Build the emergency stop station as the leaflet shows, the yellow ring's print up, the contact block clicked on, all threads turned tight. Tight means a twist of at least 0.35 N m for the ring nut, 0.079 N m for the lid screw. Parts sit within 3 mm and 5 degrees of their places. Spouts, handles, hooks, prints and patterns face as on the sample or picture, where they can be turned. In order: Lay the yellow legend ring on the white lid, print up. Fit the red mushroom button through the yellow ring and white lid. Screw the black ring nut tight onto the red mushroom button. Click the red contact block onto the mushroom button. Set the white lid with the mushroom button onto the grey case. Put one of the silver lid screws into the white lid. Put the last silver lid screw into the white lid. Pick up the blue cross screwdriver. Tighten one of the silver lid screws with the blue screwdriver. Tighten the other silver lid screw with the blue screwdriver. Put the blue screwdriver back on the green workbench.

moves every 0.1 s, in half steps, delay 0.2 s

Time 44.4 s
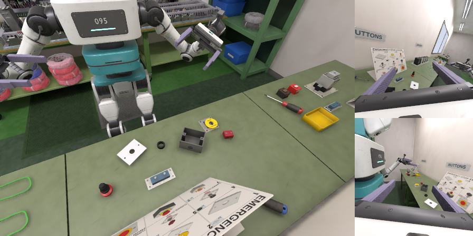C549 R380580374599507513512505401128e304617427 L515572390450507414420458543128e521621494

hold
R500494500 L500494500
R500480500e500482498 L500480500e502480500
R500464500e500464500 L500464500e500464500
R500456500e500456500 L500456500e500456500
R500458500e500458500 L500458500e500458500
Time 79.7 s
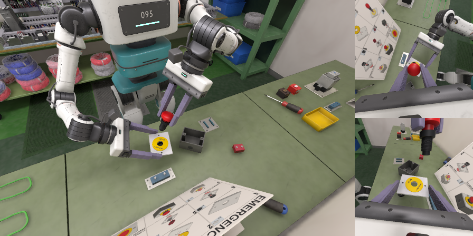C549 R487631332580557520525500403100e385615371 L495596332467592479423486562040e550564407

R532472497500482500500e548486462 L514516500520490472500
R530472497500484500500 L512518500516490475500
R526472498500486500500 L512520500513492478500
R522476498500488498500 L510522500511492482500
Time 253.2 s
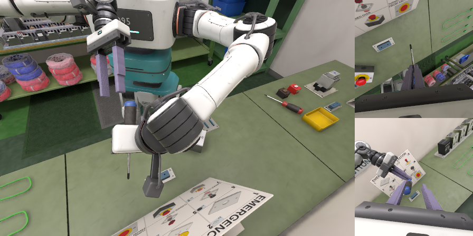C549 R458571333512561422416548525054e378528366 L474598307454583532411460477005e549537346

L595526511484532503500
L591526510482532503500
L586526508482532503500
L582524507482532503500e541504530
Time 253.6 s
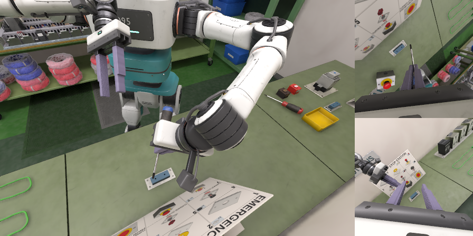C549 R458571333512561422416548525054e378528366 L494604309460586530410456504005e561540352

L578524506482532503500
L574524504482532503500
L571524503482532503500
L569524501484532503500
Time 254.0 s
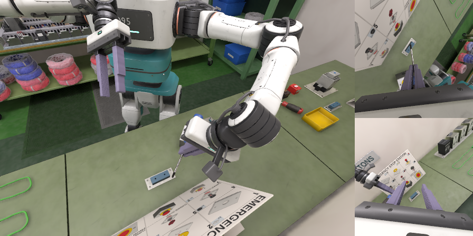C549 R458571333512561422416548525054e378528366 L511609310464589527416457532005e570542358

L565524502484534503500
L563522500482534503500
L561522498482532503500
L559522499484532503500
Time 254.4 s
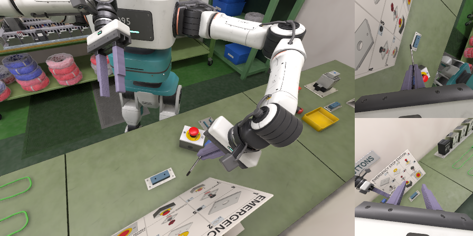C549 R458571333512561422416548525054e378528366 L526614311468592524428460557005e576545364

L558522497484534501500
L556524497484534501500
L554524495484534501500
L554524495486534500500
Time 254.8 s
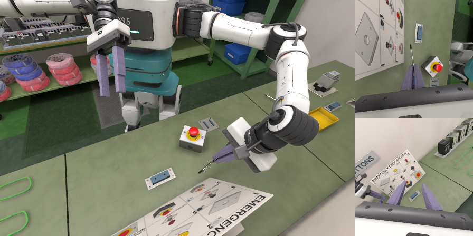C549 R458571333512561422416548525054e378528366 L539619310472594520446468578005e580547368

L552524494486534500500
L551526492486532500500e508502513
L549526490484532501500e508500509
L549526490486534498500
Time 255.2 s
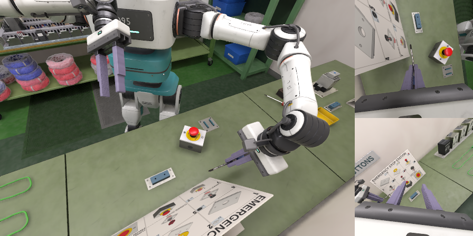C549 R458571333511561422416548525054e378528366 L550625309476596516468477592005e582549371

L549528490486536498500
L546530486486534498500
L544534483488534498500
L542536481487534496500
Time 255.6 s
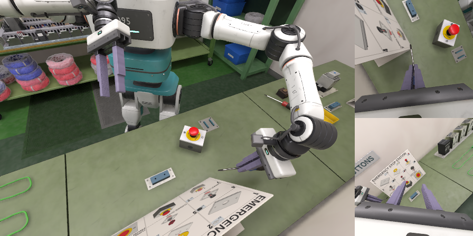C549 R458571333511561422416548525054e378528366 L561631306480597511493488599005e583550372

L537540478487532496500
L533542476489528496500
L526544475491526495500
L517546477493520497500
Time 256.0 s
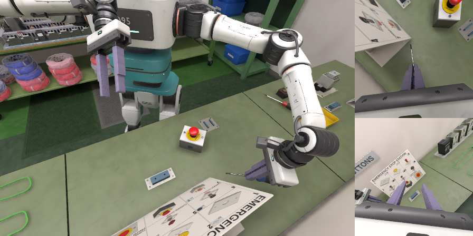C549 R458571333511561422416548525054e378528366 L569640301484599506517496599005e581553370

L509544480495514497500
L504536487495510497500
L503524495498508498500
L502512498
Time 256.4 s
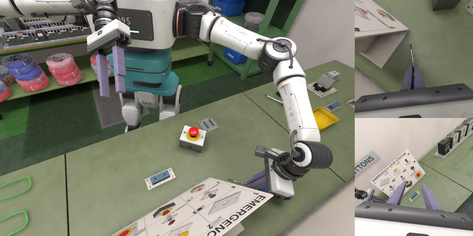C549 R458571333511561422416548525054e378528366 L572650297487599505529499596005e577558365

hold
hold
hold
hold
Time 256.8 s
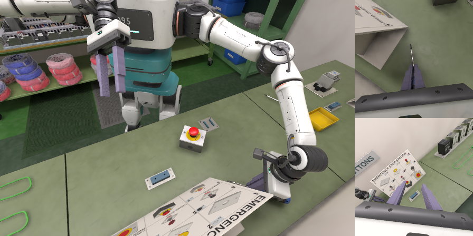C549 R458571333511561422416548525054e378528366 L572651297487599504531500595005e577559365

hold
L502498502
hold
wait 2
L500508500
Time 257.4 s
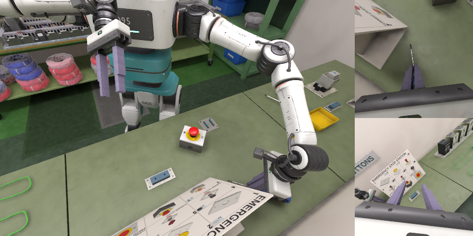C549 R458571333511561422416548525054e378528366 L572651297487599504530500595005e577558365

L500514500
L500518500
L500518500498500500500
L500514500
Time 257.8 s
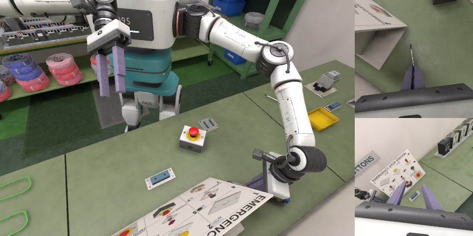C549 R458571333511561422416548525054e378528366 L572653297487599505531500595005e576560364

L500508500500500500521
L500504500
L500504500
hold
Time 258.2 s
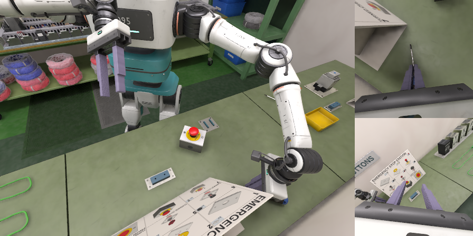C549 R458571333511561422416548525054e378528366 L572655297487599504530500595005e576560364

L500502500500500502500
hold
hold
hold
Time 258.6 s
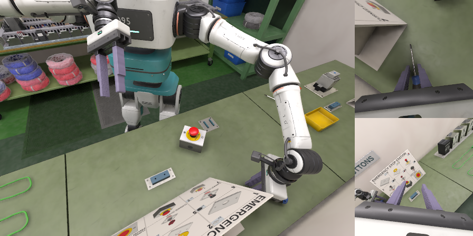C549 R458571333511561422416548525054e378528366 L572656297487599504530500595026e576561364

hold
hold
L500488500
L502474500
L502460500
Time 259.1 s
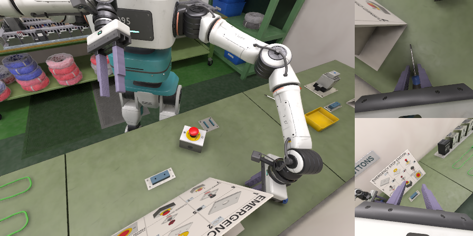C549 R458571333511561422416548525054e378528366 L572655297487599504531500595026e576560364

L502448500
L504436499
L504428497
L504432497
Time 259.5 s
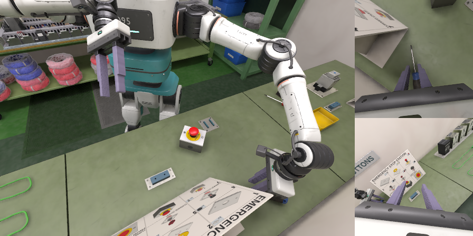C549 R458571333511561422416548525054e378528366 L573644297487599504531500595026e579556367

Re498500500 L504440497e503472504
L506448497
L504456497
L502470500
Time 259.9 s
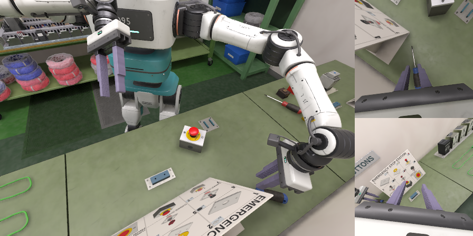C549 R458571333511561422416548525054e378528366 L574630296486599504531501595026e580550368

L502480498
L500490498
L500496500
hold
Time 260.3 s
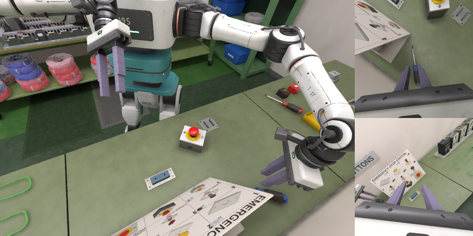C549 R458571333511561422416548525054e378528366 L574625296487599504530500595026e580549368

L500500500
hold
hold
hold
L500502498
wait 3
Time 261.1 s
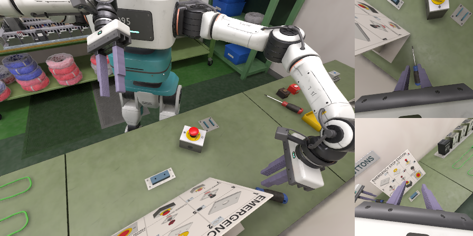C549 R458571333511561422416548525054e378528366 L574625296487599504531500595026e579549368

hold
hold
hold
hold
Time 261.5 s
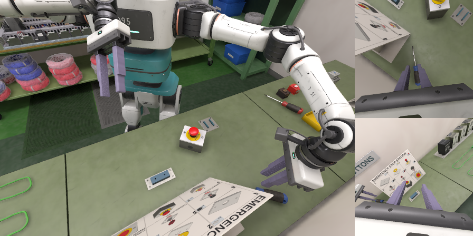C549 R458571333511561422416548525054e378528366 L574625296487599504531500595026e579549368

hold
hold
hold
hold
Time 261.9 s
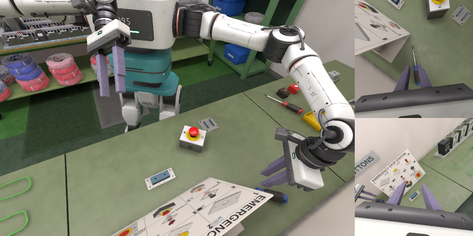C549 R458571333511561422416548525054e378528366 L574625296487599504531500595026e580549368

done
